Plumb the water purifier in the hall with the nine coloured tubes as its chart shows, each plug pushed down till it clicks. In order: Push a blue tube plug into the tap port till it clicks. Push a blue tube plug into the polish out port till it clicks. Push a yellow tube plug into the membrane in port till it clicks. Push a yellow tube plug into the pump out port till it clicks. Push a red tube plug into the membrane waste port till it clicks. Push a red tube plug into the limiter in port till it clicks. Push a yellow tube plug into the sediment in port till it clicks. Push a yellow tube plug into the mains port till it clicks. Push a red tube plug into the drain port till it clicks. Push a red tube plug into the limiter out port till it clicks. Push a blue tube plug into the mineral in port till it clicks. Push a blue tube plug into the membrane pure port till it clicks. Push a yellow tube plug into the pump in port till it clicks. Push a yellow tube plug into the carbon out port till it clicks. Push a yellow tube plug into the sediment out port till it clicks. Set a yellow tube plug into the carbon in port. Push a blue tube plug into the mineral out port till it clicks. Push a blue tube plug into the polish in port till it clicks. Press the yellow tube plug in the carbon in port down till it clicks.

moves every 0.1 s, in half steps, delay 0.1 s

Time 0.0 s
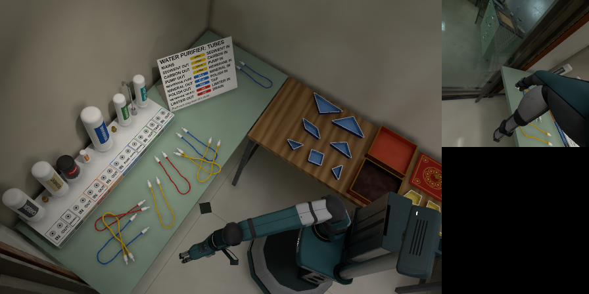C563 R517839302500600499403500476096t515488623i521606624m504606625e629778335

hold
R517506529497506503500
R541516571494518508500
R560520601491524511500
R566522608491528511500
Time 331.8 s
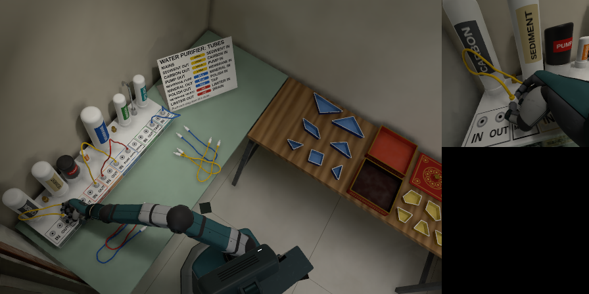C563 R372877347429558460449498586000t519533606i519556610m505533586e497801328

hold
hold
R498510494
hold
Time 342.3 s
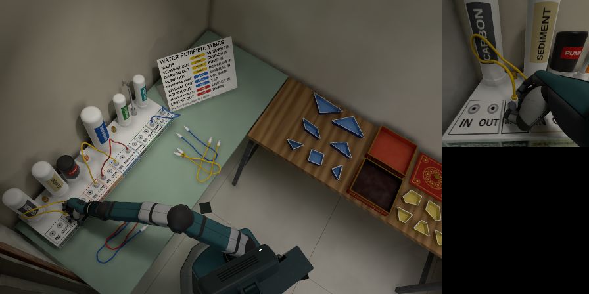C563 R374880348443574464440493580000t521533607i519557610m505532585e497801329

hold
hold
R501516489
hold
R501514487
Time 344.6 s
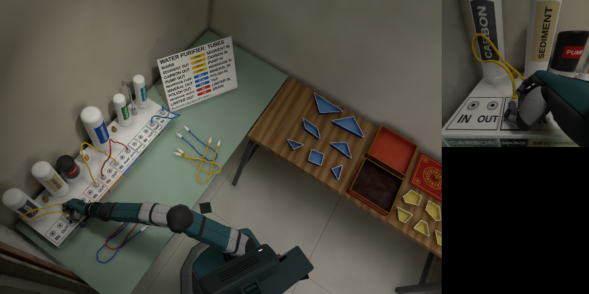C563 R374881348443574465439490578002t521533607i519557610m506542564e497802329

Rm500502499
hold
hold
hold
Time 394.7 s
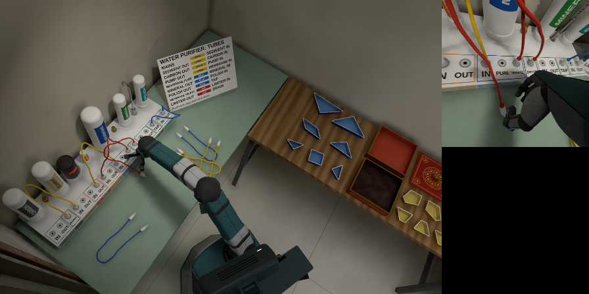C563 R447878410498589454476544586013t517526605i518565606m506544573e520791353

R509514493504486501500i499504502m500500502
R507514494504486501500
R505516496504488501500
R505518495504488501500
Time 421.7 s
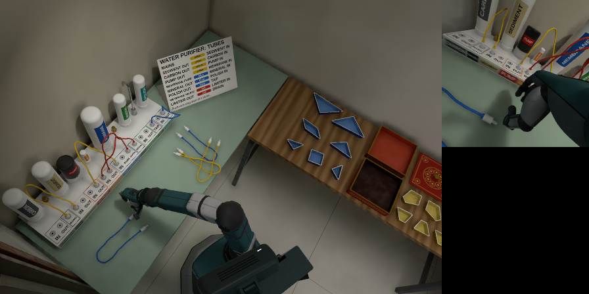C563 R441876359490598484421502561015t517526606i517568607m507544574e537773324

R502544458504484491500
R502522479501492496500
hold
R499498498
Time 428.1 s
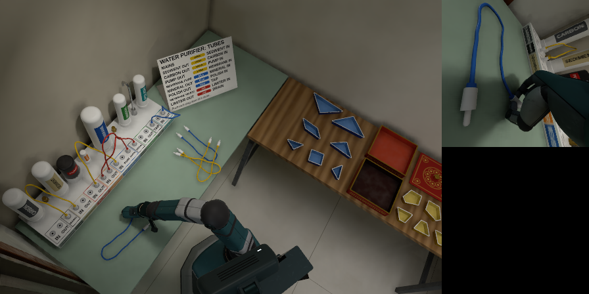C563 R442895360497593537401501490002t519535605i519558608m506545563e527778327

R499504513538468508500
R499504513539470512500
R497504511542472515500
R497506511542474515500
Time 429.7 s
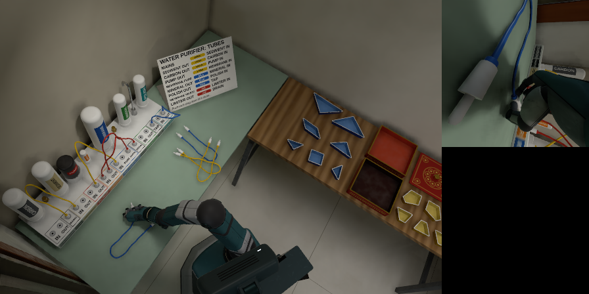C563 R441894364469567568409501458002t518535605i520558608m506545563e523780328

hold
hold
hold
hold
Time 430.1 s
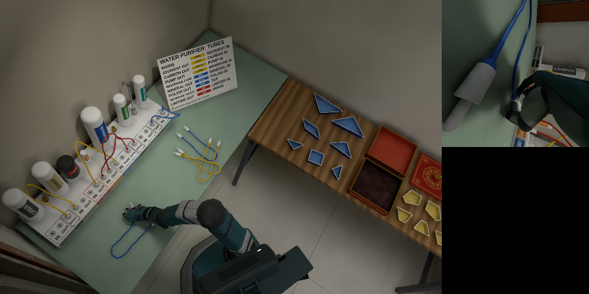C563 R441894364469567568409501458002t518535605i520558608m506545563e523780328

hold
hold
hold
hold
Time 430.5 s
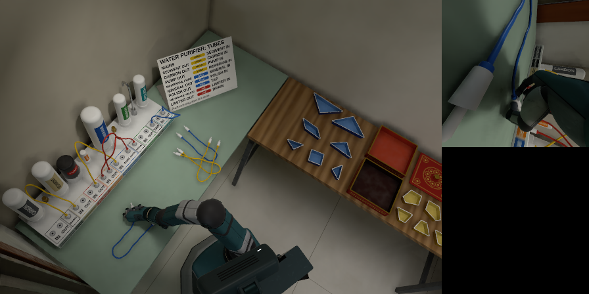C563 R441894364469567568409501458002t518535605i520558608m506545563e523780328

hold
hold
hold
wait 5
Rt502514493m499497503
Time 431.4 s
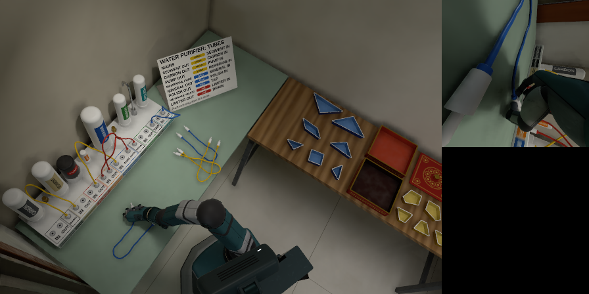C563 R441894364469567568409501458002t518535605i520558608m506545563e523780328

Rm499499506
Rm499499506
Rm500498505
Rm500497504
Rm500497503
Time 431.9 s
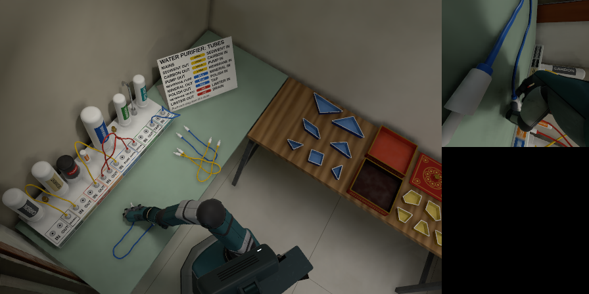C563 R441894364469567568409501458000t518535605i520558608m506542570e523780328

Rm500497504
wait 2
Rm500498504
Rm500498504
Rm500498504
Rm500498504
Rm500498504
Rm500498504
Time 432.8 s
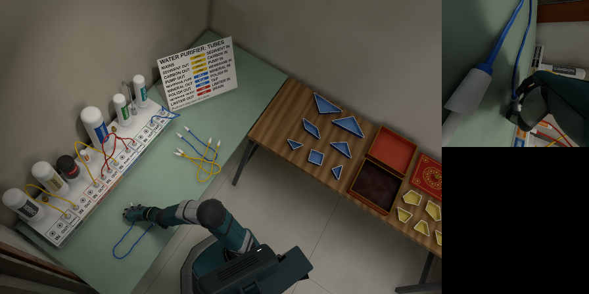C563 R441894364469567568409501458000t518535605i520558608m506535581e523780328

hold
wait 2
R500498500
R500490500501500502500
R502478499503500512500
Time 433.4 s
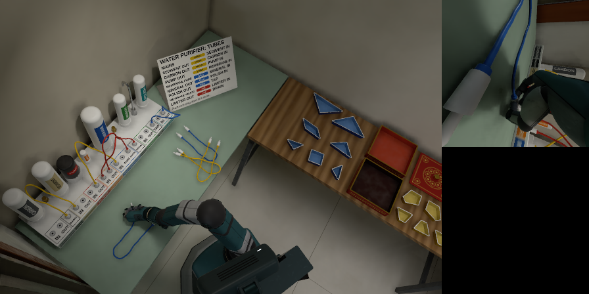C563 R441894364469567568409501458000t518535605i520558608m506534583e524779328

R502470501509500524500
R502460501512500534500
R501452502513500538500
R495438504514500542500
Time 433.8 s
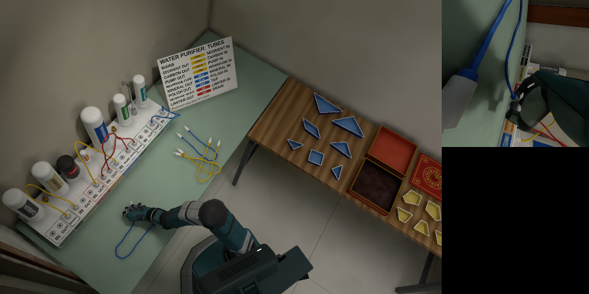C563 R440886365458555572410487458000t518535605i520558608m506534583e525779327

R491428507518500547500
R497418505519500553500
R504408501522500556500
R510400497526500555500
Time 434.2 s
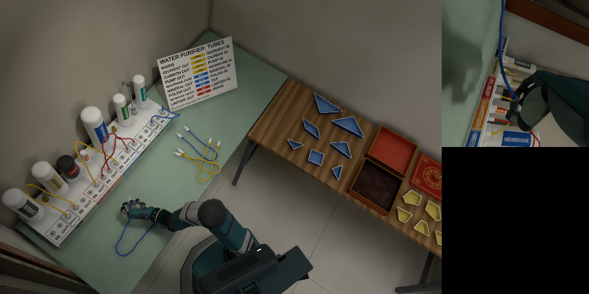C563 R439869366444528578419462455000t518535605i520558608m506534583e524779328

R511394495529502552500
R507382496532504547500
R503372497532506539500
R500360500532508532500
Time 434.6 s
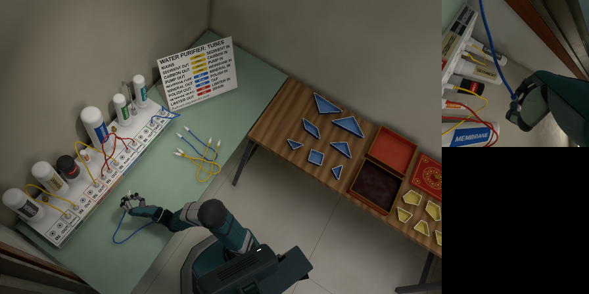C563 R441844365441491580434447446000t518535605i520558608m506534583e524779327

R498356501529508527500
R500354500519506524500
R502362499512502519500
R504412499
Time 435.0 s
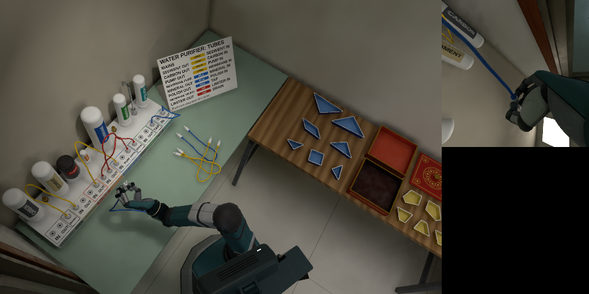C563 R441813365449467580441446440000t518535605i520558608m506534583e537773323

R502468499501500504500
hold
hold
hold
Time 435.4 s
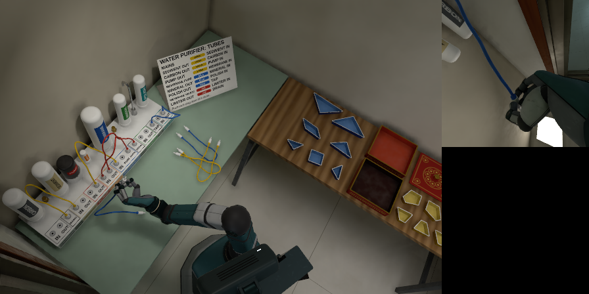C563 R441805365450465579443444440000t518535605i520558608m506534583e543771320

R507440502502500506500
R514378506501500512500
R525354516501502512500
R530366533500508508500
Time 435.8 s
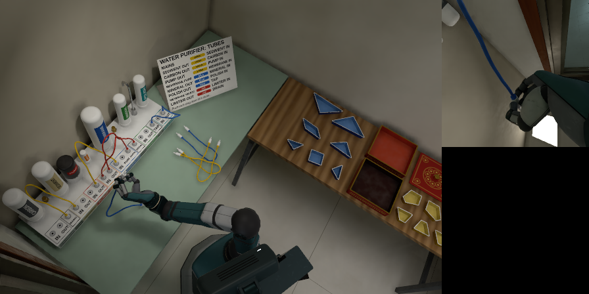C563 R444788366453461579446442439000t518535605i520558608m506534583e551770318

R543394565501516504500
R558426594501524502500
R575462610501530502500
R587492616500532500500
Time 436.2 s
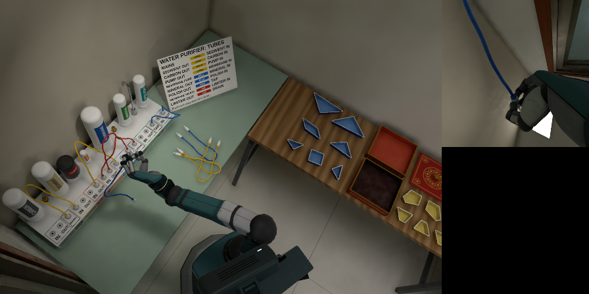C563 R454768381465459584440441447000t518535605i520558608m506534583e563769313

R586506625498534501500
R575516632497532503500
R569538630495526505500
R569560618490518509500
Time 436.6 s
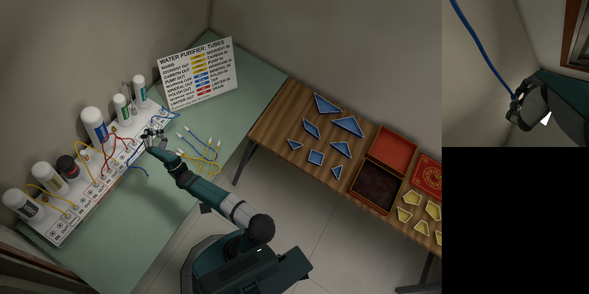C563 R471770406485460590430439462000t518535605i520558608m506533583e562769314

R565590589482504516500
R556612565475492522500
R534604544472480525500
R507584533469472530500
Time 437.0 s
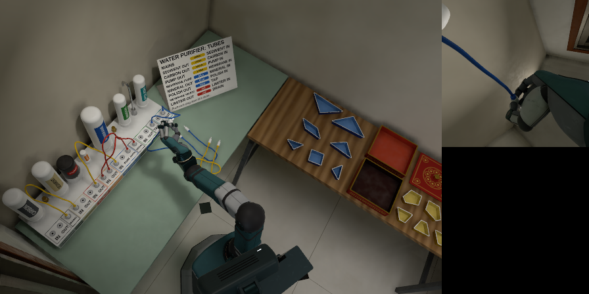C563 R482791423487474596441425471000t518535605i520558608m506533583e553770326

R485566529467466530500
R471554529465464531500
R464548527463462531500
R463546525461464530500
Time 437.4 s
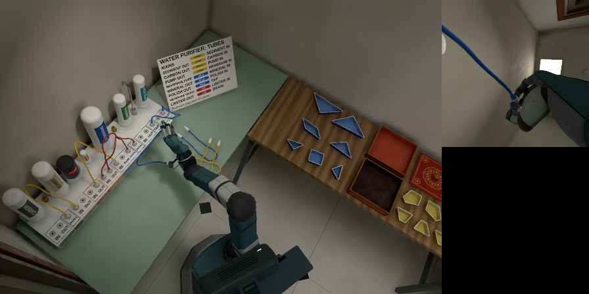C563 R477803428468490594464409478000t518535605i520558608m506533583e548772333

R471546521460466528500
R478546517460468528500
R484546515458472527500
R485546515453474526500
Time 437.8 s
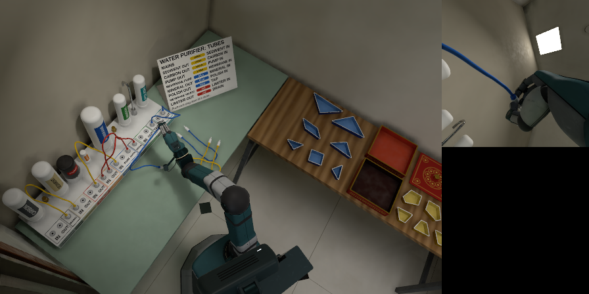C563 R470813432446507584488401500000t518535605i520558608m506533583e543775339

R489544513451476524500
R491544513448478523500
R491544513448482521500
R491546511447484519500
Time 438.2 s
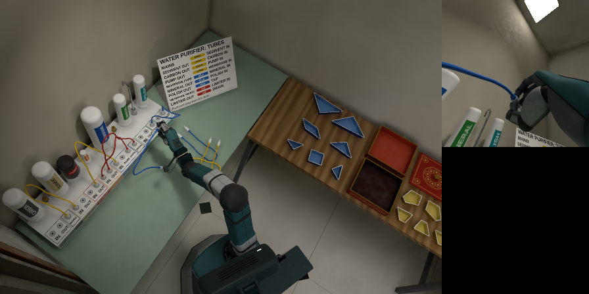C563 R467824435430524567502406535000t518535605i520558608m506533583e542776341

R489548512445488518500
R489552512444490516500
R491554513441494513500
R491558513441498511500
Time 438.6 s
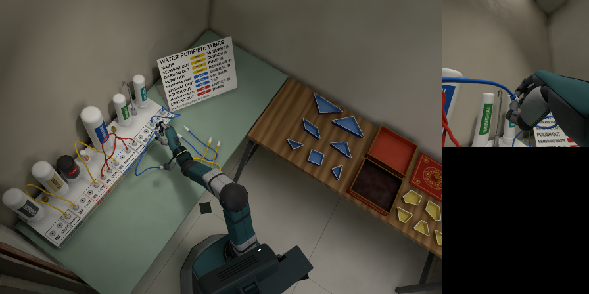C563 R464835436421537548509429570000t518535605i520558608m506533583e542776342

R491560511440500507500
R491564511437504504500
R489566512440506501500
R484570515444508500500
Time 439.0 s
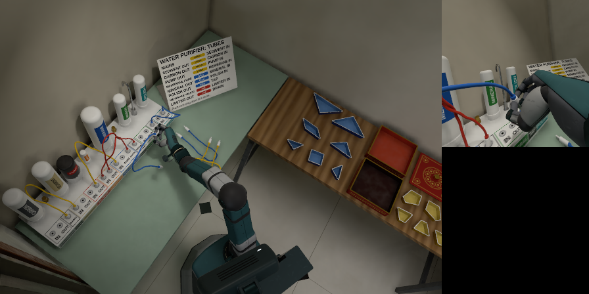C563 R462849438418550529513467594000t518535605i520558608m506533583e542777343

R465576529454508501500
R447574540467506501500
R433566548482502501500
R429552550492498500500
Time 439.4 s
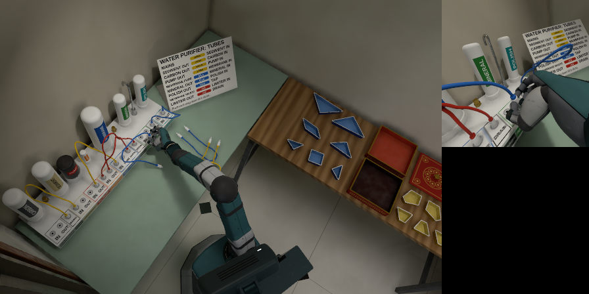C563 R452865444419556516517497598000t518535605i520558608m506533583e535782351

R437546541
R455540532500498500500
R476522519
hold
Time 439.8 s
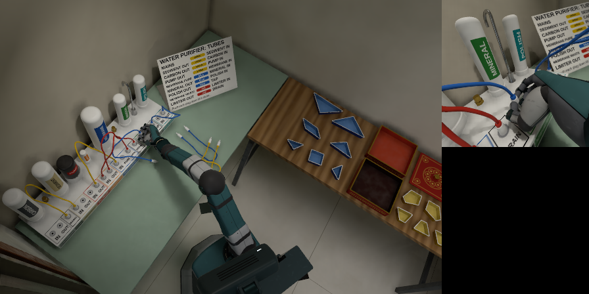C563 R440875452418556513516500599000t517535605i520558608m506533583e525794361

hold
hold
hold
hold
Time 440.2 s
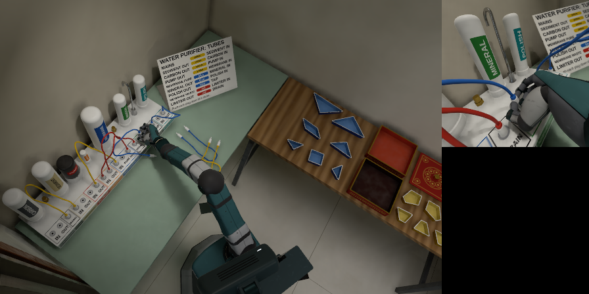C563 R440875452418556513516500599000t517535605i520558608m506533583e524795361

hold
hold
hold
hold
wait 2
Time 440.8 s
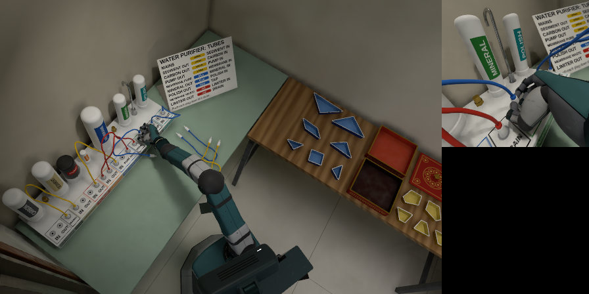C563 R440875452418556513516499599000t517535605i520558608m506533583e524795361

R494506500500500500500
R489512499500498500500
R489512499
R494506500
hold
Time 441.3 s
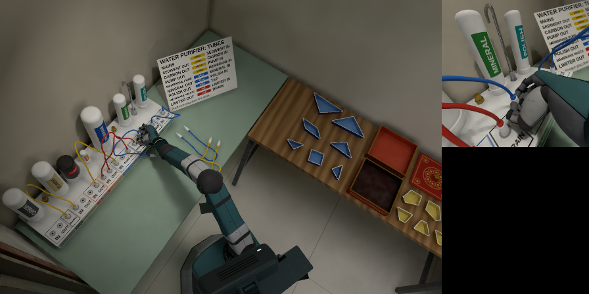C563 R438877452418556513515499599000t517535605i520558608m506533583e523796362

hold
R500500500
hold
Rm500500506
hold
Rm500501507
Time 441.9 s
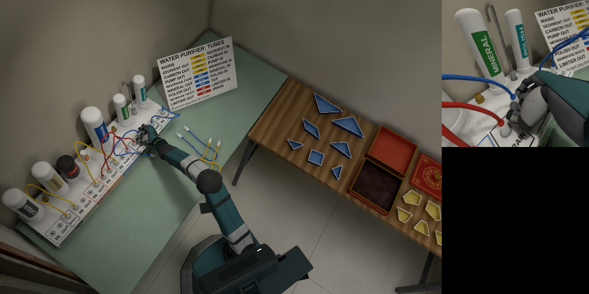C563 R438877452418556513515499599000t517535605i520558608m506533584e523797362

Rm500503508
hold
Rm500505507
hold
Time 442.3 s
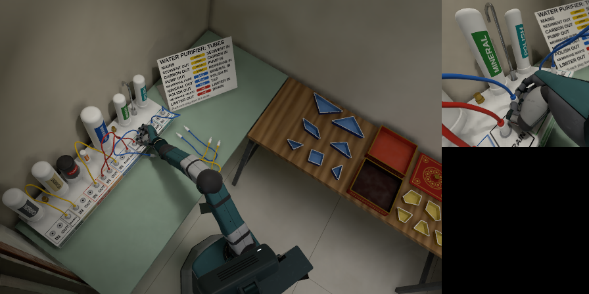C563 R438877452418556513515499599000t518535606i520558608m506532587e523797362

hold
hold
R502500499
hold
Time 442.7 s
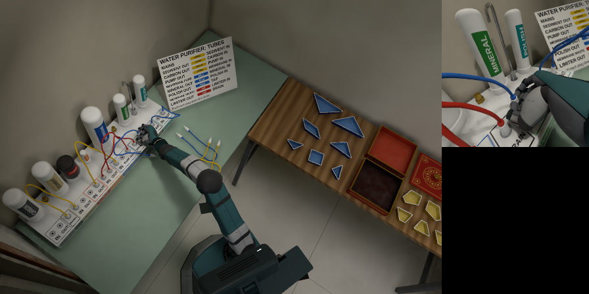C563 R438877452418556513515499599000t517535606i520558609m506532587e523797362

R501502502
R501504502
R502506499
hold
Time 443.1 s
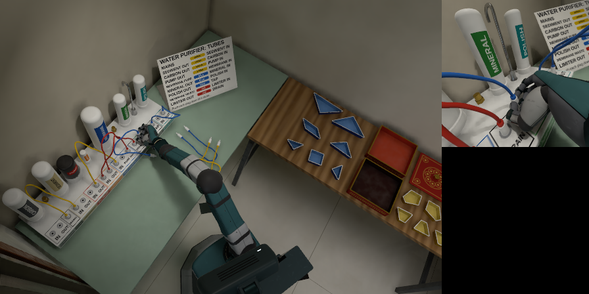C563 R438877452418556513515499599000t518535606i520558609m506533588e523797363

R500508500
R500510500
R502512499
hold
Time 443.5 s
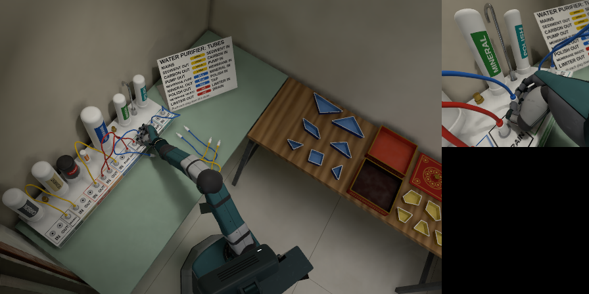C563 R439877452418556513515499599000t518535606i520558609m506534589e523797363

hold
hold
hold
hold
hold
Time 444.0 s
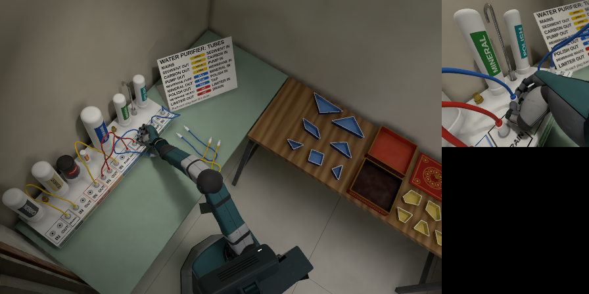C563 R439877452418556513515499599000t519535606i520558609m506534589e523797363

R499504498
R500498500
R502496499
R506496498
R504498499501500502500
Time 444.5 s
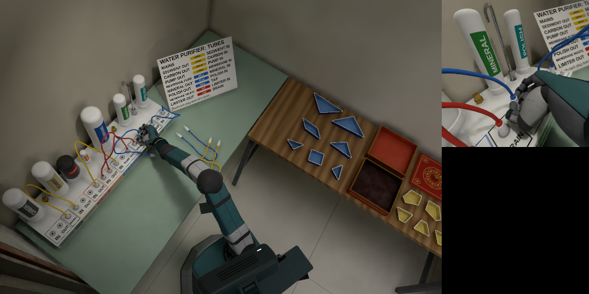C563 R439877452418556513515499599000t519534606i520558609m506534589e523796362

R502500499
hold
hold
hold
hold
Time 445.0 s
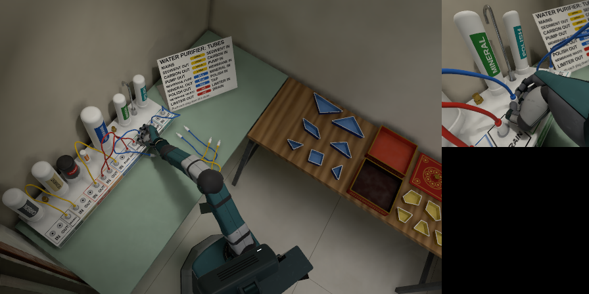C563 R440877452418556513515499599000t518534606i520558609m506534589e523796362

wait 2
R502500499
R502502499
R502504501
hold
R500502500
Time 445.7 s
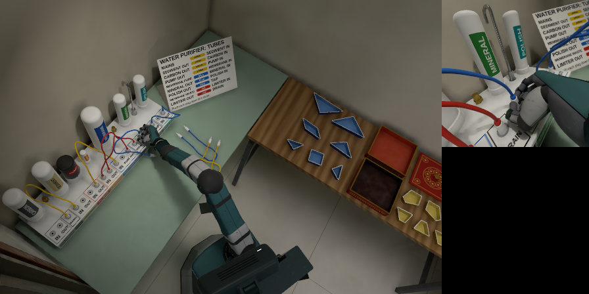C563 R440877452418556513516499599000t518534606i520558609m506534590e523796362

R500504500
R500506500
R500506500500500500500
R500506500
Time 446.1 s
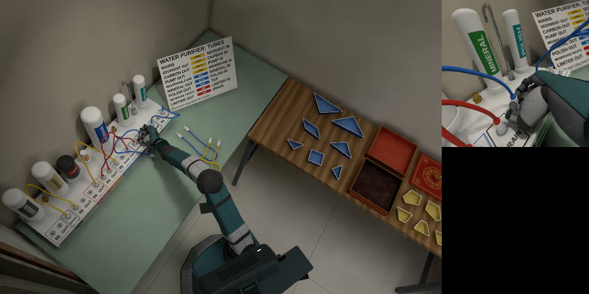C563 R440878452418556513516499599000t519534606i520558609m506534590e523796363

hold
hold
hold
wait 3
R502512499508498498500t499506497i500493496m501509484
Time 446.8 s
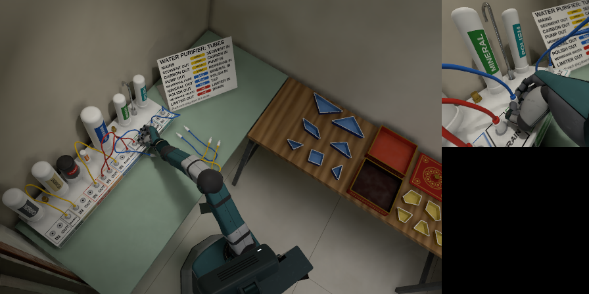C563 R440878452418556513515499599000t519534606i520558609m506534590e523796363

R503520497514494498500t500513494i501487493m501507483
R503526497512496497500t501518490i503483489m501505485
R503526497
R504526499m500500497
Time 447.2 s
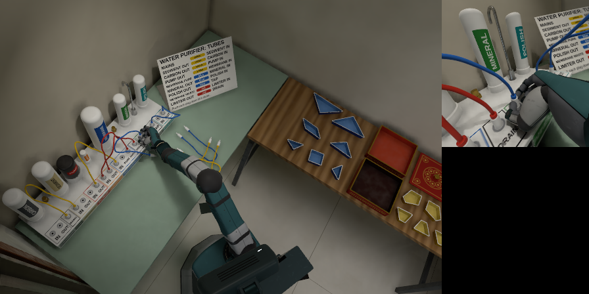C563 R440880452418556516513491599001t519534606i518558609m507542573e523798363

R504524499m500500497
R504520499
Rm500500497
hold
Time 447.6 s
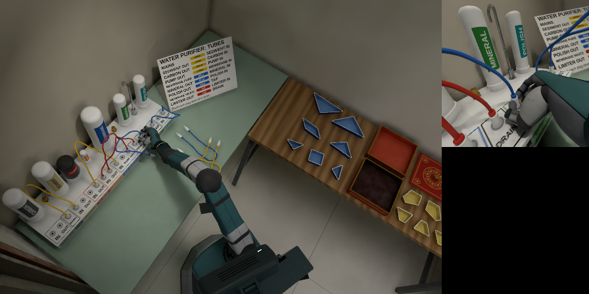C563 R440881452418555516513490599000t520534606i518558609m507542569e522799364

Rm500500497
hold
Rm500501497
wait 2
R506506498m500501499
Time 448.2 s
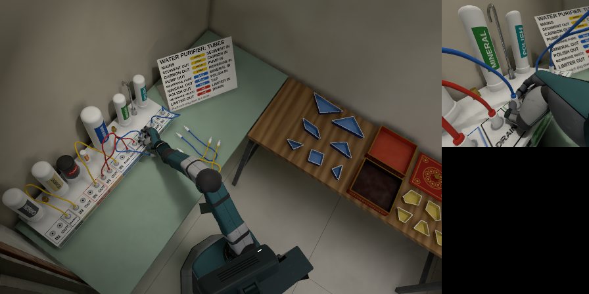C563 R440881452418556516513490599001t520534606i518558609m507543565e522799364

R503496497
R503494497
Rm500501499
hold
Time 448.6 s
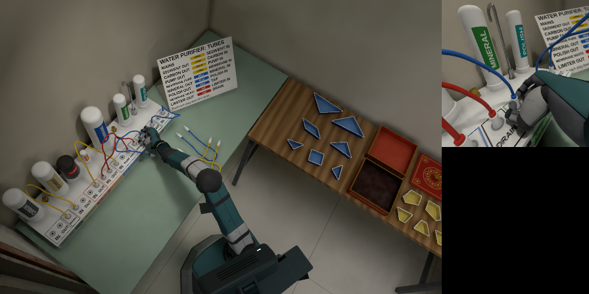C563 R440881452419556515513491599001t520534606i518558609m507543564e523798364

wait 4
Rt500509496i502490495
Rt501500500i500499500
Rt500498500i500502500
Rt500496501i499504499
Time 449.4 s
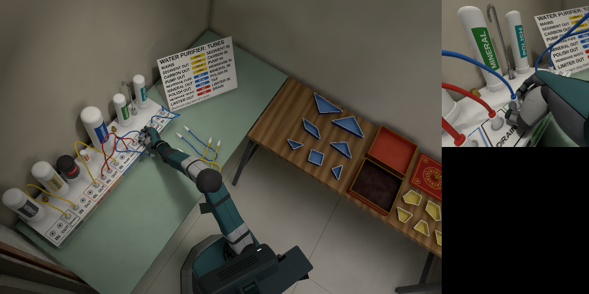C563 R441881452419556516513491599003t519533607i518559610m507544563e523798364

Rt499492500i499511498m500499503
Rt498491501i499510498m500500506
Rt498495500i499506499m500500506
Rt499499499i500501500m499500506
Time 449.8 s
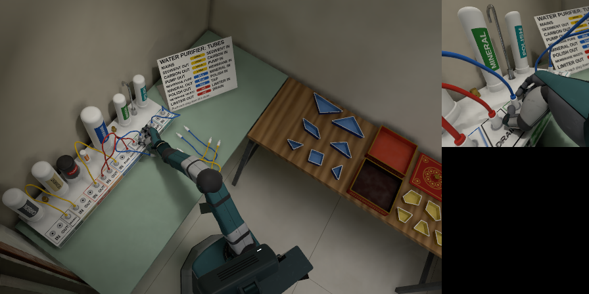C563 R441880452419556516513491599017t518525608i517569608m507544567e523797363

R504496499t499501499i500499500m499500505
R514490498500502500500i500499500m500500504
R522486498i500499500
R524484495500502500500
